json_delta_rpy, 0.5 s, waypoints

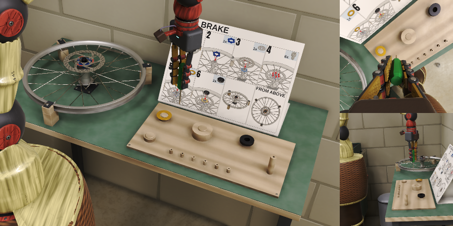R 485 -351 198, 1 1 -100, -79 -61 -1, 21. Base. Camera -620 -385 969, 78 4 -63, 9 -99 4

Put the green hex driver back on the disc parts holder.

{"arm": {"position": {"x": -82.8, "y": -159.2, "z": -13.8}, "rotation": {"roll": -1.0, "pitch": 0.4, "yaw": 31.9}, "grip": 0.09}, "base": {"forward": 0.1, "left": 0.1, "turn_left": 0.0}}
